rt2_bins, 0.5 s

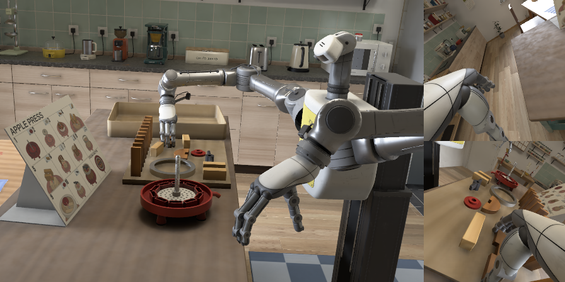R 555 -472 36, -10 3 -99, 6 100 3, 100, tips 9 -11 132, 25 100 136, 6 109 134, -11 120 128. L 343 575 212, 0 0 -100, -94 -34 0, 104, tips 9 10 133, 25 -112 135, 6 -113 135, -11 -113 131. Camera 507 1340 625, -6 -95 -31, -100 4 6

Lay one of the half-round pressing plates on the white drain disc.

0 128 128 138 128 128 128 45 128 128 128 129 130 129 129 127 129 128 128 128 128 128 128 128 128 128 0 128 128 128 128 128 128 128 128 128 128 128 128
